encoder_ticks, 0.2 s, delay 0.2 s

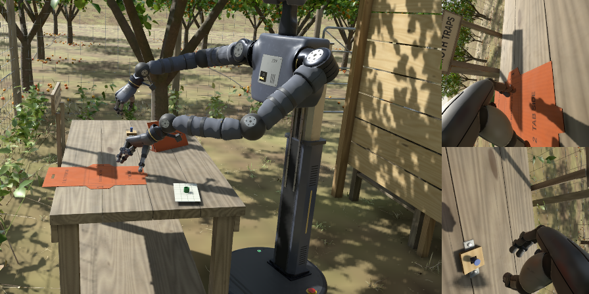R joints 12 79 -21 79 68 -51 -27, 464 -661 124, -15 -47 -87, 93 23 -29, 36, tips 15 22 124, 24 72 126, 6 72 125, -10 40 66, -21 39 60. L joints 47 -4 -60 56 27 -40 -27, 644 -124 44, 49 12 -86, -31 95 -4, 96, tips 15 12 123, 24 -105 124, 6 -106 125, -10 -40 66, -21 -39 60. Torso joints 757. Base. Camera 1237 1400 616, -52 -80 -29, -85 53 7
2179,2949,1806,2944,2821,1467,1738,36,15,22,124,24,72,126,6,72,125,-10,40,66,-21,39,60,2588,2002,1362,2689,2354,1588,1742,96,15,12,123,24,-105,124,6,-106,125,-10,-40,66,-21,-39,60,757,0,0,2048

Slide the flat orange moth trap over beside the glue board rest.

2124,2904,1888,2758,3173,1440,1533,36,15,21,125,24,72,126,6,72,125,-10,40,66,-21,39,60,2587,2004,1364,2691,2355,1589,1741,96,15,12,123,24,-106,124,5,-106,125,-10,-40,67,-21,-39,61,757,0,0,2048
